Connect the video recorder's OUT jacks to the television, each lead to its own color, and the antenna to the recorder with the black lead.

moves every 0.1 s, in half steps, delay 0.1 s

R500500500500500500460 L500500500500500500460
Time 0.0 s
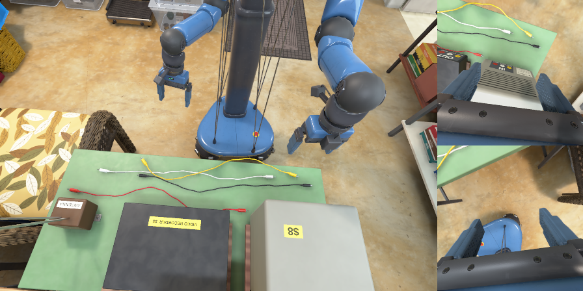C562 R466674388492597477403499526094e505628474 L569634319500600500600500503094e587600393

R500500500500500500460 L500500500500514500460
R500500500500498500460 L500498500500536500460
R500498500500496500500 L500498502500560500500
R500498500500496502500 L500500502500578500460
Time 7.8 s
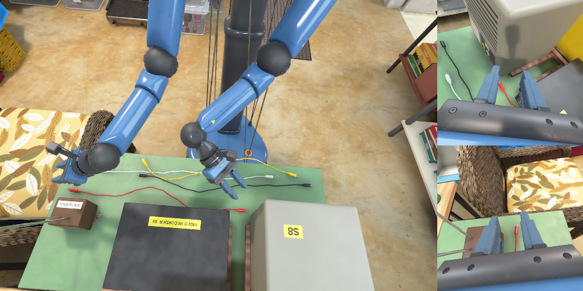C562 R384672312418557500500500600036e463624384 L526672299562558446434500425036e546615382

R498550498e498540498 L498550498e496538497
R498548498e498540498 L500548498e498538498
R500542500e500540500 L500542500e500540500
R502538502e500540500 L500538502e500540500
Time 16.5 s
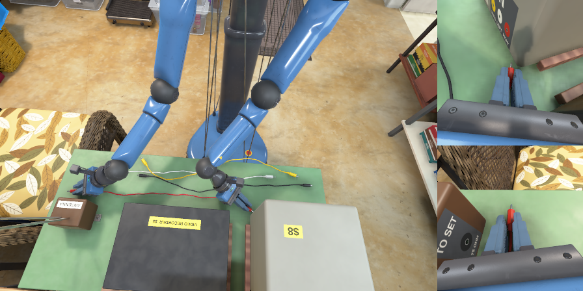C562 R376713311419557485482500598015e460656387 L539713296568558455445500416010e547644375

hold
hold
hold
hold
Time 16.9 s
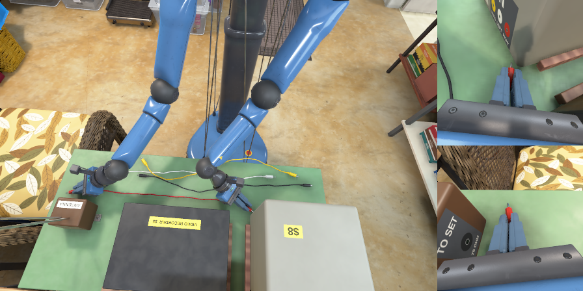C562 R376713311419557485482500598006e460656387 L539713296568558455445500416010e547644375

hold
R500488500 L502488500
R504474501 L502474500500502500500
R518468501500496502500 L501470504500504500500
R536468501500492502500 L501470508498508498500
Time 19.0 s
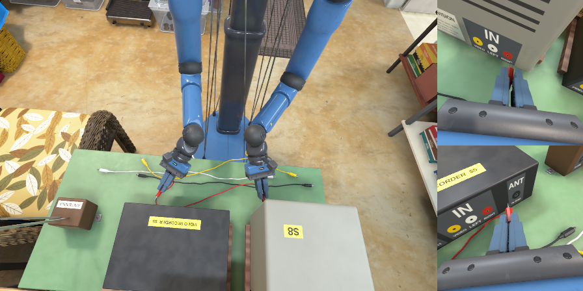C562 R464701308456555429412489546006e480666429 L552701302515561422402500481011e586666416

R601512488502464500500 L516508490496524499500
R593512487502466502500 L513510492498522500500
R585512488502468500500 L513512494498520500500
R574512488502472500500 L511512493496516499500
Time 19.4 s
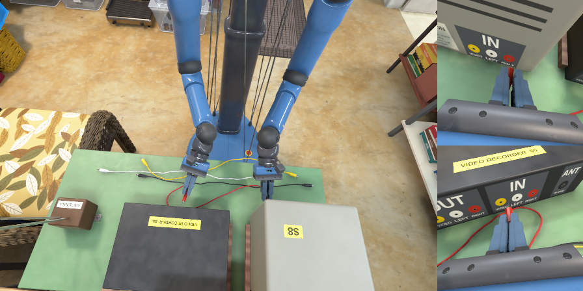C562 R485703306475556421403487522006e479666429 L555703300501559420400500498011e588667420

R558512490502478502500 L509510493496512501500
R543510494502484500500 L509508495498510502500
R525506497500490500500
hold
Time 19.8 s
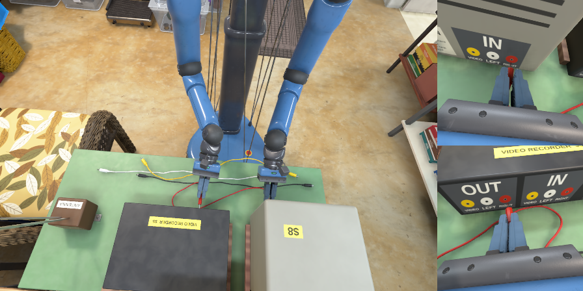C562 R495705304484556419401486509006e479666427 L557705299495558419400499506011e589667422

hold
hold
hold
L500502500
R499500494 L499502496
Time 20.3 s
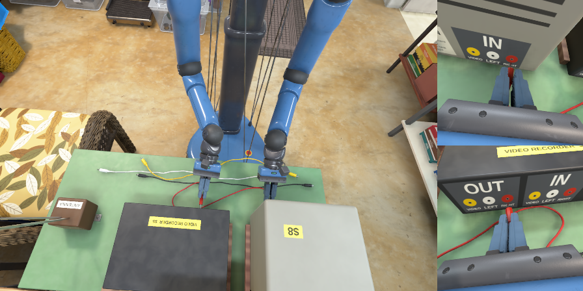C562 R495705304485556419401486509006e479666427 L557705299495558419400499506011e589667422

R499500490 L497502493498500498500
R500498488 L497502492
R499498490 L499500490
R499500490 L500498488
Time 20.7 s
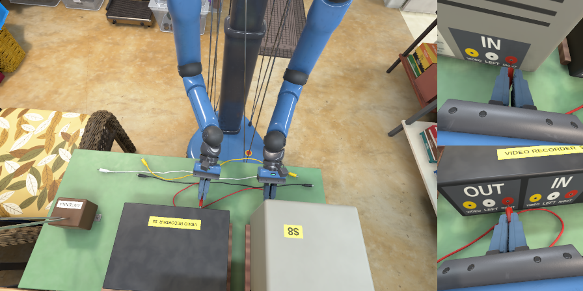C562 R495705302485556419401486509006e480667425 L557705297496557418400501505011e588667420

R499500490 L500498488
R500500488 L500500488
R500500486 L500500488
R500500486498500500500 L500500486
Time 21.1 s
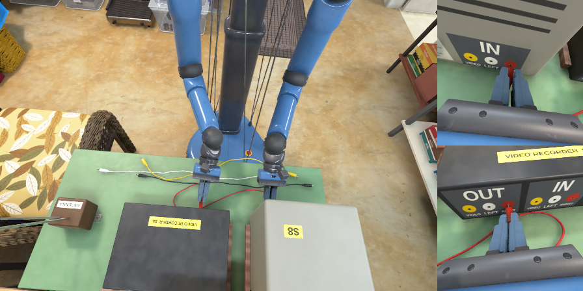C562 R495705300484556419401486509006e480667423 L557705296496557418400500505011e587667418

R500500486 L498500486498502500500
R498500484 L498500484
R499500480 L499500482498500502500
R499500478 L499500480
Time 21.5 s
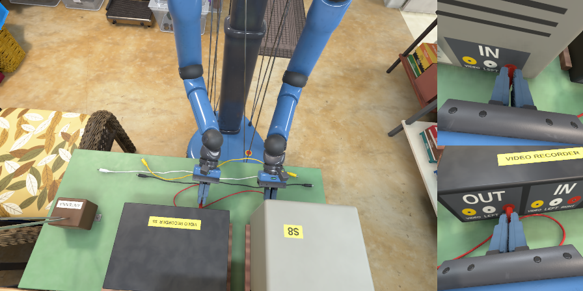C562 R495705298484556419401486509006e481667422 L556705294495557418400500506011e587666416

R499500478496500499500 L499500478
R500500474 L498500473
R498500469 L498500469494500501500
R499500465 L497500463
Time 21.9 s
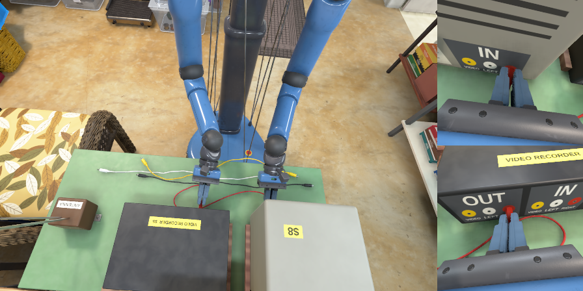C562 R495705298484556419401486509006e481666421 L556705294495558418400500506011e586666415

R499502462 L498500459
R498502457494500499500 L498500455
R499502453 L497500453
R497502451 L499500453
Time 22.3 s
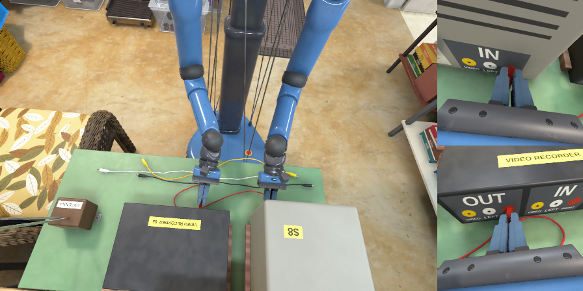C562 R494705298484557419401486509006e481666420 L556705293495558418400500506011e586666414

R500512486502500500500 L500512488502500500500 B500500500
hold
hold
hold
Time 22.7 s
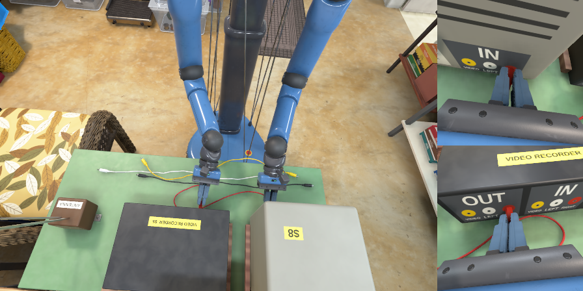C562 R494705298484558420401486509006e481666421 L556705293495558419400500506011e586666415

hold
hold
R499502490 L501504496
R501496496 L502498502
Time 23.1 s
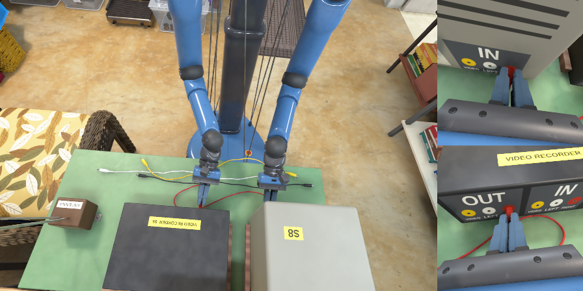C562 R494705298484558420401486509006e481667421 L556705293495558419400500506011e586666415

R500496498
hold
L500498502
hold
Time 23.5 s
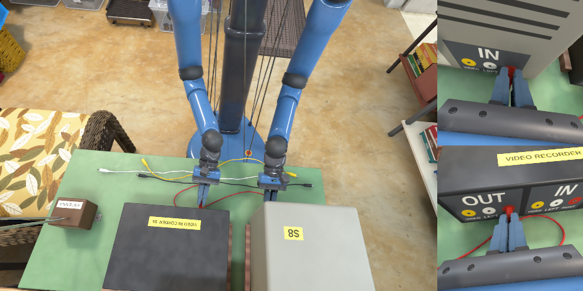C562 R494705298484558420401486509006e481667422 L556705293495558419400500506011e586666415

L500500500
hold
hold
hold
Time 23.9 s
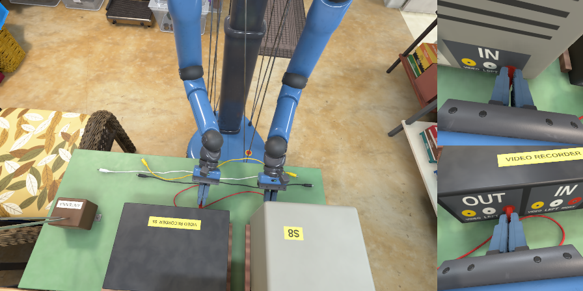C562 R494705298484558420401486509006e481667422 L556705293495558419400500506011e586666415

R500498500498500500518 L502500502500500500513
hold
hold
hold
R500500500
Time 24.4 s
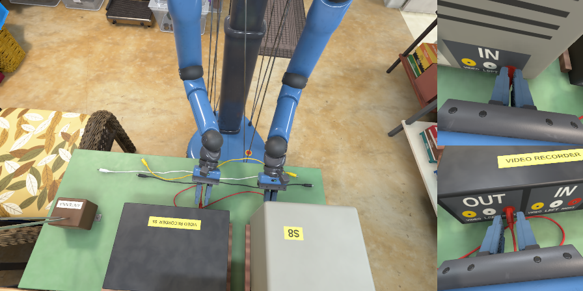C562 R494705298484557419401486509024e481666422 L556705293495558419400500506022e586666416

L500498500
hold
R501490506 L499490506
R504480515 L500478516
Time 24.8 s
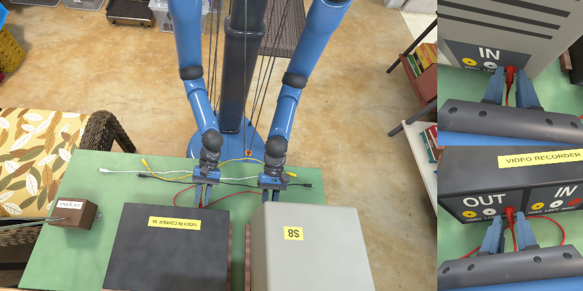C562 R495703299484557420401486509024e481667422 L556704294495558419400500506024e587666416

R505474525 L502472529
R503472535500500500512 L503470537500500500512
R503474539 L503472539
R500476540 L503476539
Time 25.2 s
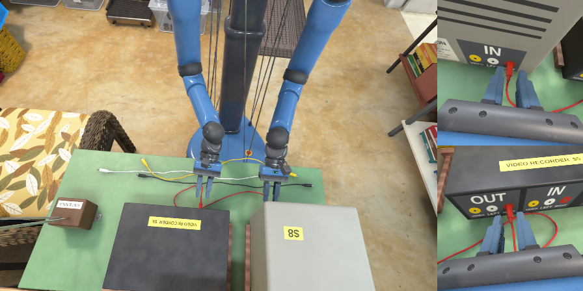C562 R495697306484557419401486509024e479666428 L557697302495558419400500506035e589666423

R499480536 L501482535
R500486530 L500486528
R499492518 L501490518
R499496506
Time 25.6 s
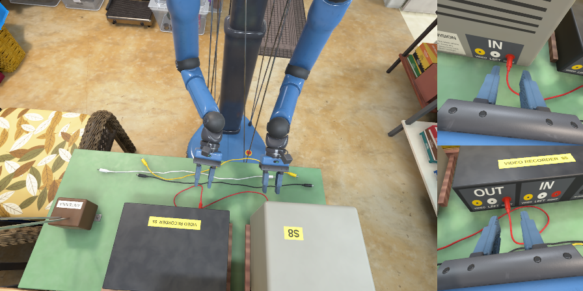C562 R495695312484557419401486509036e477666434 L557695307495558419400500506036e591666428

hold
hold
hold
hold
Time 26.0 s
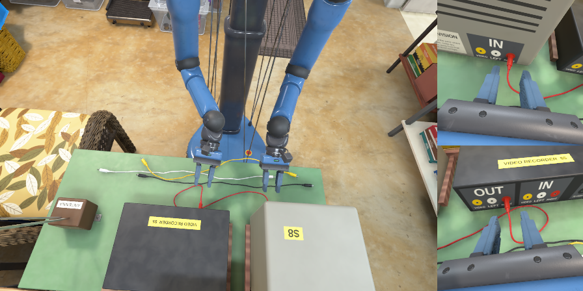C562 R495695312484557420401486509036e476666434 L557695307495558419400500506036e592666428

hold
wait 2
R500500498 L498500498
hold
hold
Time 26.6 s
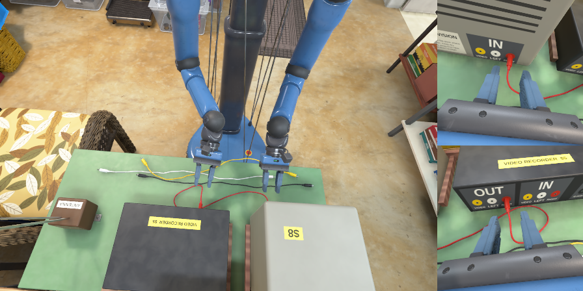C562 R495695311484557420401486509036e477666434 L557695307495558419400500506036e591666428

R498500500
hold
R500498500 L500496500
R500486500e500488500 L500486500e500488500
R500470500e500470500 L500472500e500470500
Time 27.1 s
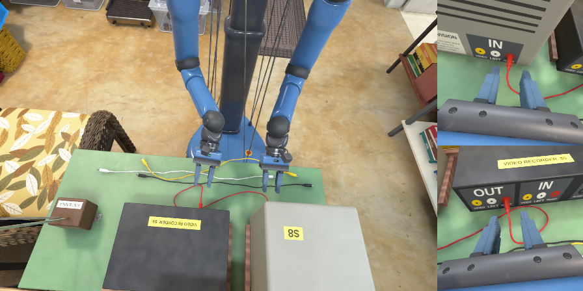C562 R495694311484557420401486509036e477665434 L557693307495558419400500506036e591665428

R500458500e500460500 L500458500e500460500
R500450502e500460500 L500448500e500460498
R500450502e500460500 L500450500e500460498
R500456500e500460500 L500458500e500460500
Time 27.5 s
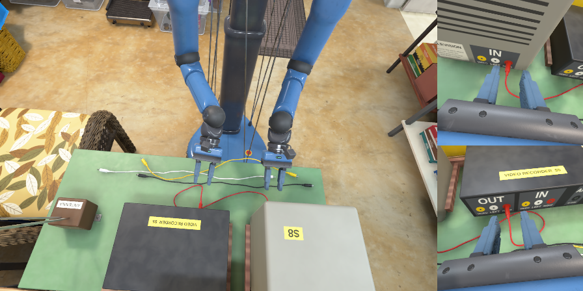C562 R495684312484557420401486509036e477656434 L557684307495558419400500506036e591656427

R500462500e500460500 L500464500e500460500
R500462500e500460500 L500462500e500460500
R500464500e500460500 L500464500e500460500
R500474500e500460500 L500474500e500460502
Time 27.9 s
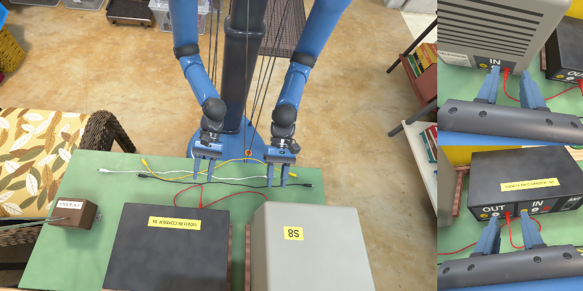C562 R495675311484557420401486509036e477647434 L557675307495558419400500506036e591647427

hold
hold
R500500500
hold
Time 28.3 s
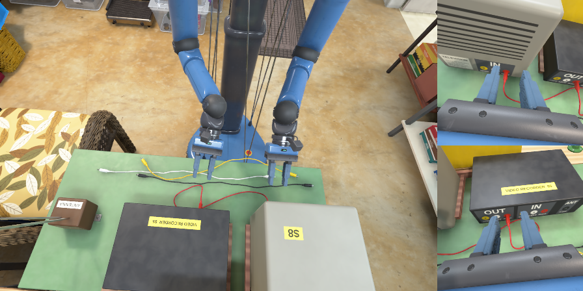C562 R495674312484557420401486509036e477644434 L557673307495558419400500506036e591645428

hold
R494502501500508498500 L502500502500498500500
R486506502503516494500 L505502505502494500500
R479508503503522492500 L507506507502492500500
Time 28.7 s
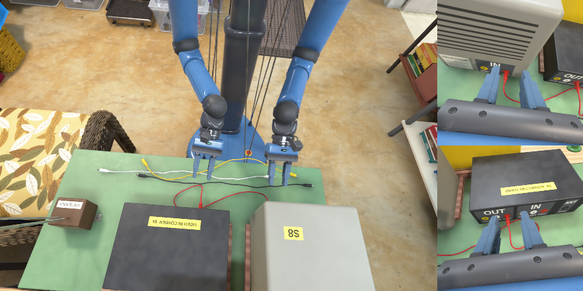C562 R494674312482558421402487513036e477645433 L557674307496559419400500505036e591645428

R473510502503528490500 L509508507500490500500
R471514504503532490500 L511514508502488500500
R469516506503534490500 L513514510504486501500
R467518507503534492500 L514514512502484500500
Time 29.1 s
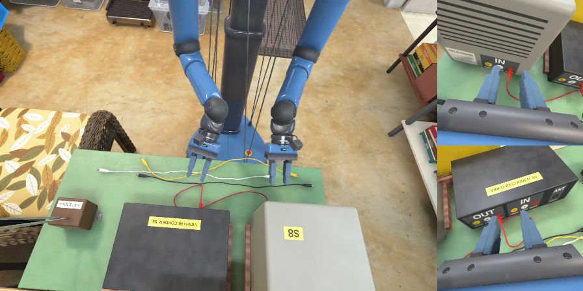C562 R488677312469562427406494534036e478645429 L560676309503560420400500497036e592645428

R462518509503536492500 L514516514502482500500
R460520511503536494500 L516518514502480498500
R462520511503536496500 L516518514502480498500
R462520513503538496500 L516520514502478500500
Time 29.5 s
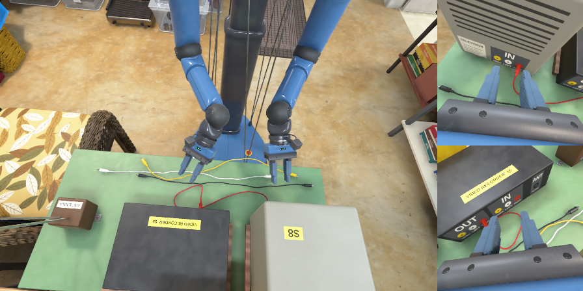C562 R480681314454565439419497558036e480645425 L563680312514561422402500482036e592645428

R460522513503538496500 L518520517500478500500
R460522514502536498500 L518520519500478500500
R462522515502536500500 L517522521500476500500
R461522517500536500500 L517522521500476500500
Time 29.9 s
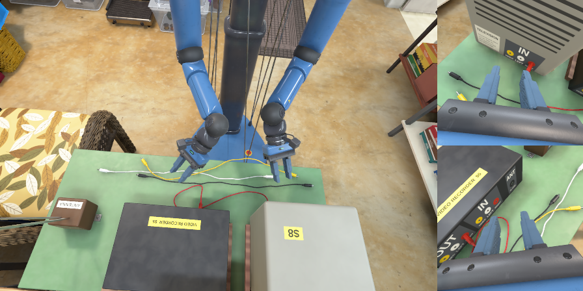C562 R471686317440567455439498579036e482645419 L567685315527561426406500466036e593645427

R461522517500536502500 L520522519500476498500
R463524517500536502500 L517522521500476498500
R463522517500536502500 L517522523500476500500
R463522519502536502500 L517522523500476500500
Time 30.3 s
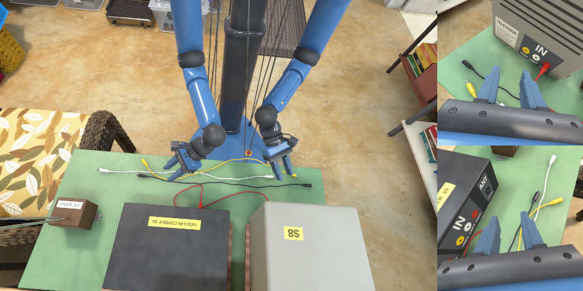C562 R462692321430566473463498593036e483644413 L571690320541561432414500449036e592645425

R465520519502536502500 L517524521498476498500
R467520520500536502500 L517522521498476498500
R467520520499536504500 L517522523500476500500
R469518520499536504500 L515522522500476500500
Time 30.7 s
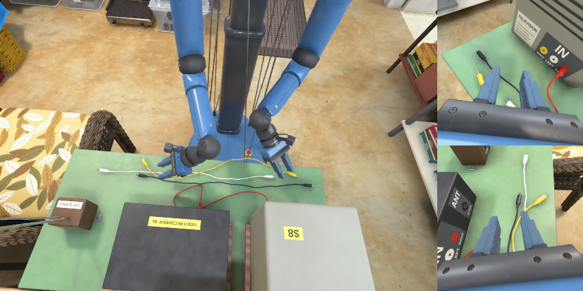C562 R455696326424565494490497599036e484643405 L575695325553560440425500434036e590645423

R471518522500536502500 L513520520498478498500
R473518522500536502500 L513518520498480498500
R475516521499538504500 L513520520498480498500
R479514519499538504500 L512518518498482500500
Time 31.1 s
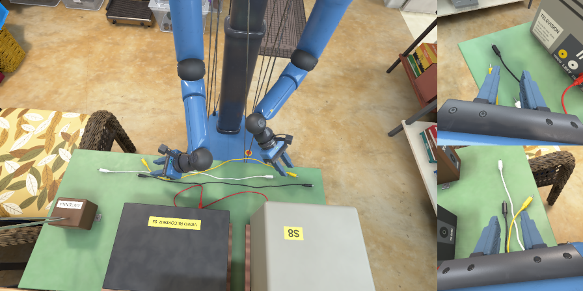C562 R448701330424563516518498598036e483641396 L578699329563558449437500422036e588645420

R481512520500536502500 L510516518500484500500
R483512520498536502500 L510516516500486500500
R485512520498534502500 L508514513500486498500
R490510517498530500500 L507512511500490498500
